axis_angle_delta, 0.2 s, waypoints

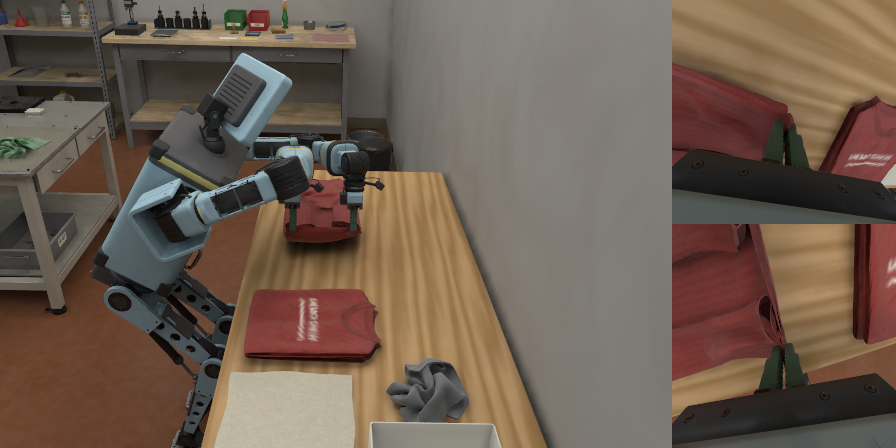R 368 -8 127, 0 -21 -98, 3 -98 21, 6. L 561 0 126, 1 -21 -98, 5 -98 21, 5. Base. Camera 513 -1597 1041, 0 87 -49, 100 2 2

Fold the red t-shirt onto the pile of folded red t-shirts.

right position: 0.0 0.9 2.2; rotation: -1.00 -0.01 0.00 3.2; gripper: 0.7
left position: 0.0 0.9 2.1; rotation: -1.00 -0.01 0.00 3.2; gripper: 0.0
base: 0.0 0.0 0.0
